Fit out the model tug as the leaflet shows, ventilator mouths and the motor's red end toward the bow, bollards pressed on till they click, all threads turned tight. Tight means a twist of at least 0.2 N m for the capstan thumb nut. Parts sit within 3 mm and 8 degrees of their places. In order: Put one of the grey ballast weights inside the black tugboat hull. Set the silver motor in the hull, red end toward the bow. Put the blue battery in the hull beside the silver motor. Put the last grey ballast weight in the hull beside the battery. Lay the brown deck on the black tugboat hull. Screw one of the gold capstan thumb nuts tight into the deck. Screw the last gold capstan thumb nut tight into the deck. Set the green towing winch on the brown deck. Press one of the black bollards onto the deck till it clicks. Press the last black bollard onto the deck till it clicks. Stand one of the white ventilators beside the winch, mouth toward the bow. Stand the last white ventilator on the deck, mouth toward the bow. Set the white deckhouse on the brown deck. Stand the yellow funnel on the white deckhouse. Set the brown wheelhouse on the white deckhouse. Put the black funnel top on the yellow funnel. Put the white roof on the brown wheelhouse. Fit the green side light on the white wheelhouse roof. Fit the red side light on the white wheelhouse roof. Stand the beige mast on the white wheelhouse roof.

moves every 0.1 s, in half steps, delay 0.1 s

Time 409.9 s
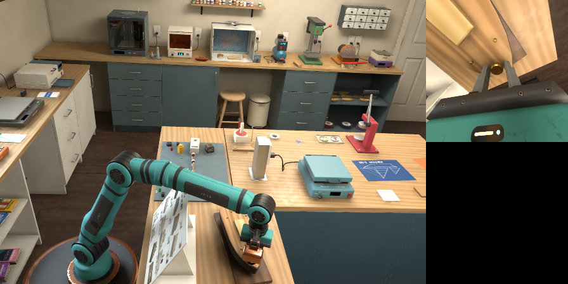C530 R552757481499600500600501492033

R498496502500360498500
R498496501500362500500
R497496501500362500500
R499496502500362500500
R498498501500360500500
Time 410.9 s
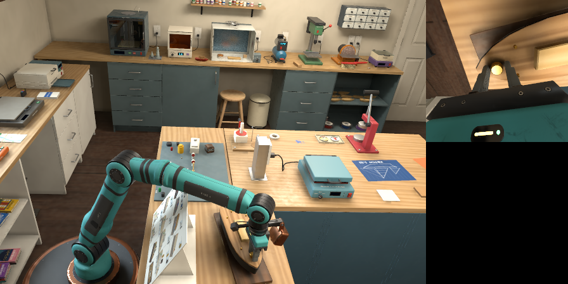C530 R552757481500600499470501595033

R497498501502362501500
R497498503500362500500
R497498502500362500500
R499496503500360500500
R499496502500360500500
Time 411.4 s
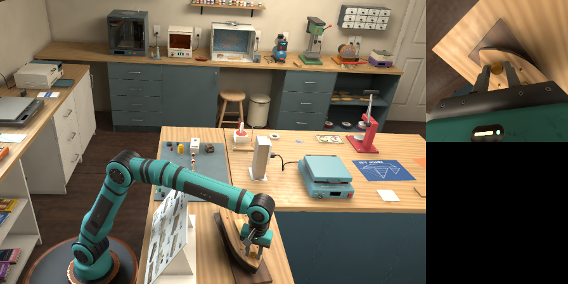C530 R552757481500600500403500523033

R498498502500362500500
R498498502500362500500
R497496501500386500500
R499496502500430500500
hold
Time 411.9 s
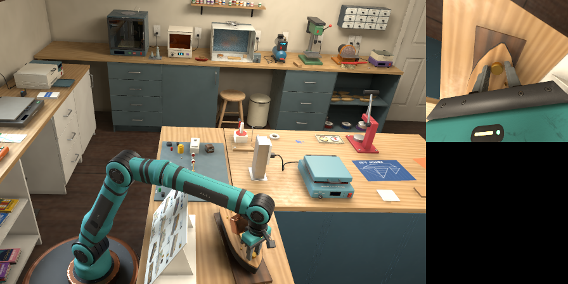C530 R552757481500600500432500426033

R498498501498492501500
hold
hold
R497496502500500500487
hold
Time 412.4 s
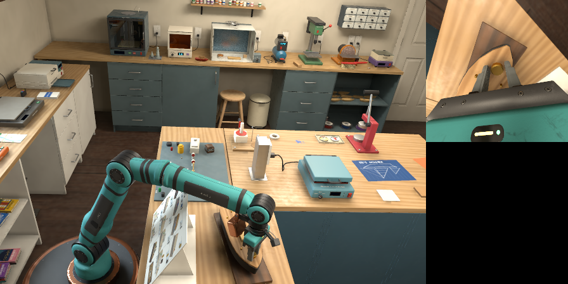C530 R552757481500600500438499422033

hold
hold
R498496501500508500500
R498496501500546500500
R498496501500590500500
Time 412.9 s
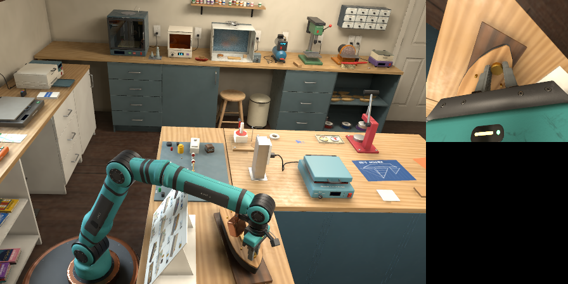C530 R552757481500600500433499426025

R499496501500622500500
R497496503498634499500
R498496504498638499500
R498496501498638499500
R498496502500638498500
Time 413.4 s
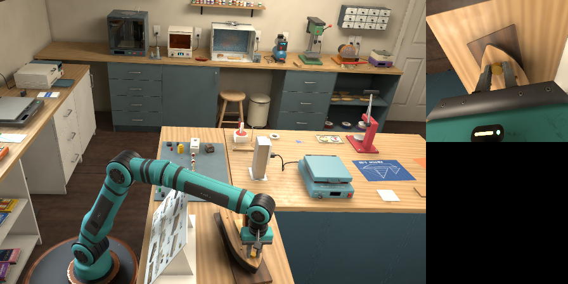C530 R552757481499600499401499512025

R498496502500638498500
R499496503499640498500
R499496503499640498500
R499496501499640499500
R499496502498638499500
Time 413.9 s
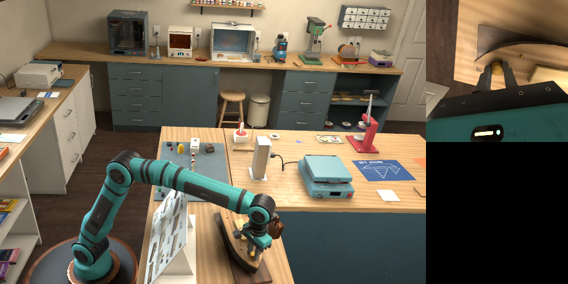C530 R552757481499600500450500587025

R499496502498638499500
R498496502498638500500
R498496502498638500500
R498496502498638500500
R499496503498640501500
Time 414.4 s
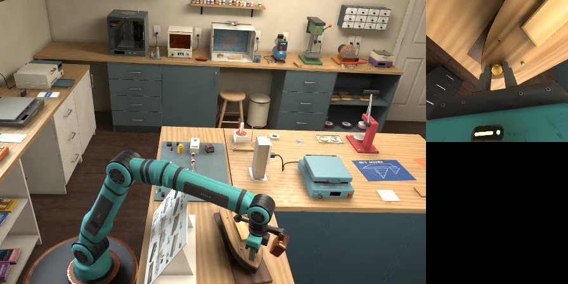C530 R552757481500600500548500588025

R498496501497640499500
R499496501497640500500
R499496502498638499500
R497496501500638500500
R498496502500638500500
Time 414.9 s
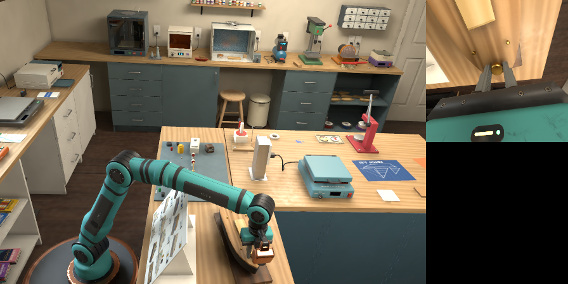C530 R552757481500600500600500493025

R498496502500638500500
R499496502500638500500
R499496503500640500500
R498494501500640500500
R499494502500640500500
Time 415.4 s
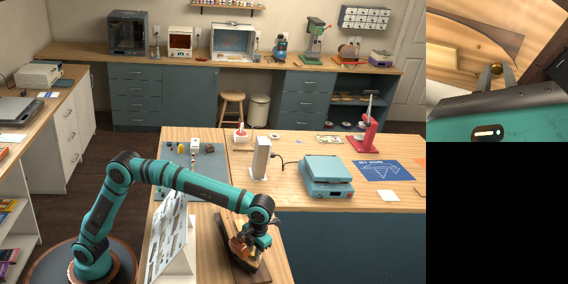C530 R552757481500600500546500411025

R499494502500630500500
R498494501500592500500
R498494502500550500500
hold
hold
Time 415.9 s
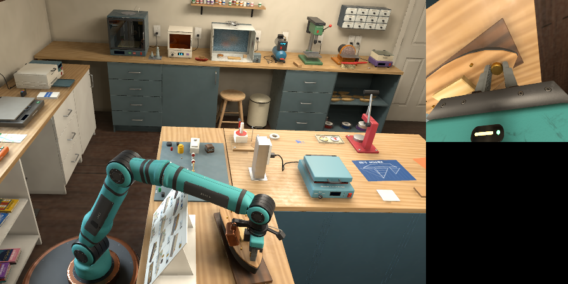C530 R552757481500600500486500401025

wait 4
R498492502
hold
hold
R498492502500500500510
R498492502500500500508
hold
hold
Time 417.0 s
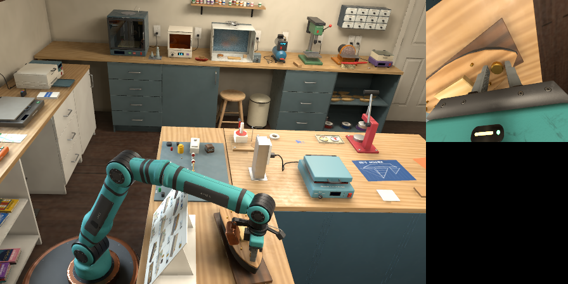C530 R552756481500600500486500401033

R498498502500474500500
R498498502500430498500
R498498502500390498500
R498496502500368500500
R498496502498362500500
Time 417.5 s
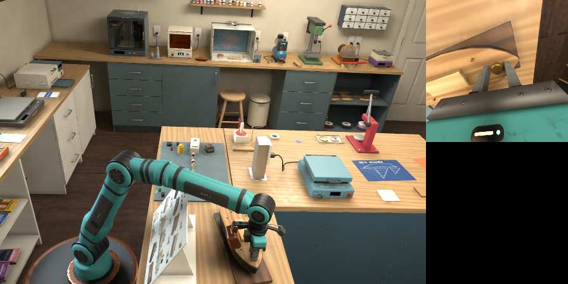C530 R552756481500600500527500404033

R497498501498360499500
R496498502500360500500
R497496503500360500500
R498496501500360500500
R498496501500360500500
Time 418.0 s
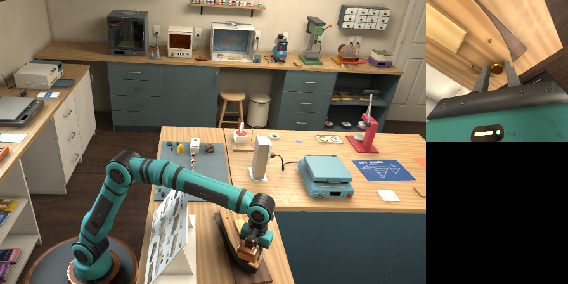C530 R552756481500600500593500464033

R498498500500360500500
R498498502500360500500
R497498503501360498500
R496496503501360498500
R497496503501360498500
